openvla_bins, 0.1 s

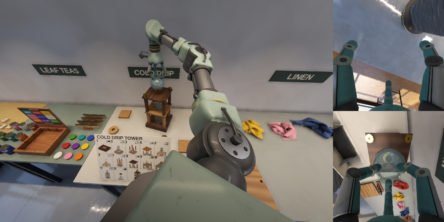R -63 -222 712, 0 72 70, 74 -47 48, 42, tips 0 -27 146, 26 15 146, -26 15 146. L -356 575 -138, 0 73 69, 55 -57 61, 142, tips 0 82 147, 71 -41 147, -71 -41 147. Base. Head -57 43. Camera 774, 0 -73 -69

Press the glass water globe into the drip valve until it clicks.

128 129 129 128 128 128 49 128 128 128 128 128 128 128 128 128 128 128 128 128 128 128 255 128 128 128 128 128 128 128 128 128 128 128 128 128 128
